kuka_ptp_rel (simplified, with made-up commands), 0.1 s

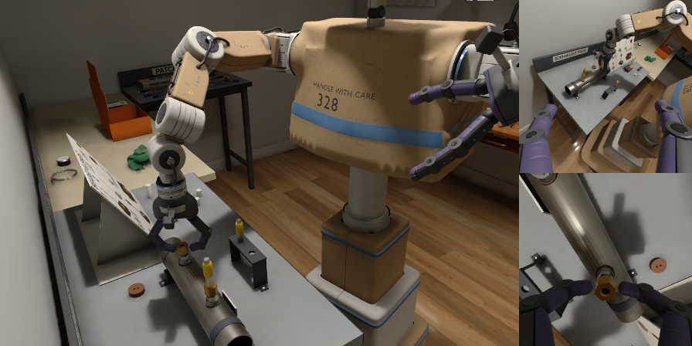R joints 103 0 -137 62 -51 32 -156, 489 -160 122, 0 0 -100, 70 -71 0, 30, tips 0 -23 130, 0 23 130. L joints 104 78 -63 111 -71 48 -167, 347 273 455, 21 -80 -56, -81 -46 36, 126, tips 0 75 146, 0 -74 147. Torso joints 601. Base. Camera 858 495 660, -61 -65 -44, -71 70 -6

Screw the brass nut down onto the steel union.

; hold
